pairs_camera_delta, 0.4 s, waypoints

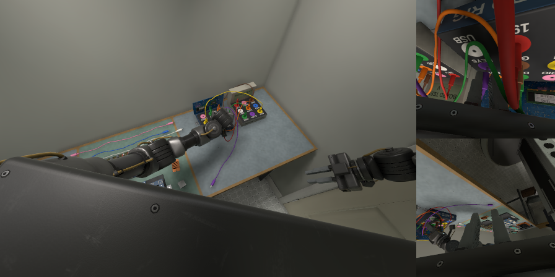R 369 139 550, -64 34 69, -8 87 -49, 21. L 84 -135 870, 11 -24 97, -99 -13 8, 12. Base. Head 12 60. Camera 759, 0 -50 -87

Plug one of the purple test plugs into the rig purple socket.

R: position x=+0 y=+0 z=-1 rotation rx=+0.0 ry=+0.0 rz=+0.1 | L: position x=+0 y=+14 z=+24 rotation rx=+0.2 ry=+0.3 rz=+0.2 grip=-11 | base forward=+0 left=+0 turn_left=+0.0
